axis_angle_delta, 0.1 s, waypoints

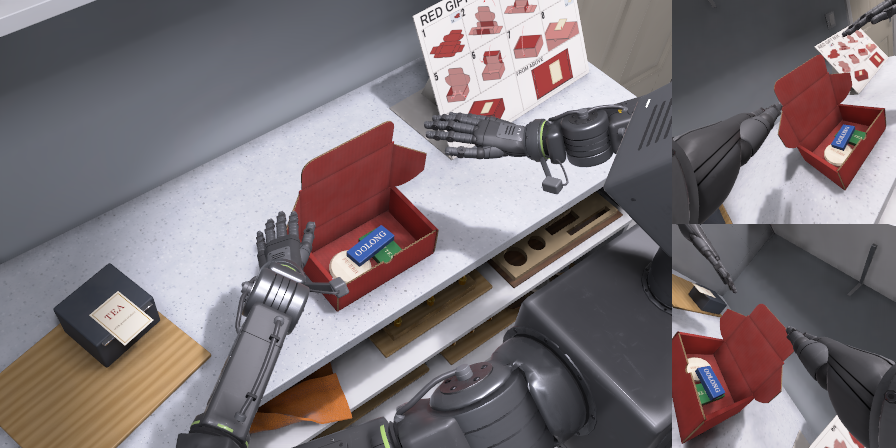R 484 -167 1072, 38 24 -89, 74 49 45, 25, tips 46 87 62, 23 121 81, 3 129 86, -15 121 82, -33 102 74. L 483 155 1041, 10 -35 -93, -91 35 -23, 25, tips 46 -87 63, 23 -120 81, 4 -129 85, -15 -122 81, -34 -103 72. Base. Camera -91 512 2021, 50 -36 -79, -58 -81 1

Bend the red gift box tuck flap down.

right position: 2.2 4.1 -0.2; rotation: 0.37 -0.61 -0.70 6.7; gripper: 2.5; thumb: 0.1 0.0 0.0; index: 0.0 -0.1 0.0; middle: 0.0 0.0 0.0; ring: 0.0 0.0 0.0; little: 0.0 0.0 0.0
left position: 0.0 -0.8 -0.2; rotation: -0.71 0.50 0.49 12.6; gripper: 2.5; thumb: 0.1 0.0 0.0; index: 0.0 0.0 0.0; middle: 0.0 0.0 0.0; ring: 0.0 0.0 0.0; little: 0.0 0.0 0.0
base: 0.0 0.1 0.0
